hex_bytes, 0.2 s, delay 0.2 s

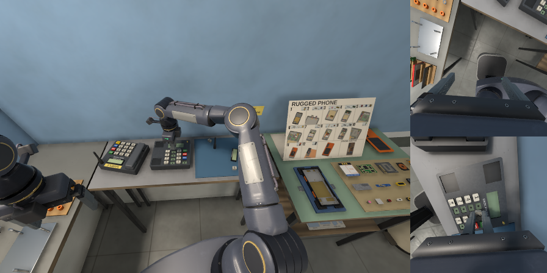R -154 617 533, 0 100 0, 9 0 100, 14. L -332 414 143, 0 100 0, 93 0 35, 110. Base. Camera 703, 0 72 69, 100 0 0

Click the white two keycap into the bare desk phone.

801803834800800800FFF800800800800800800000800800800
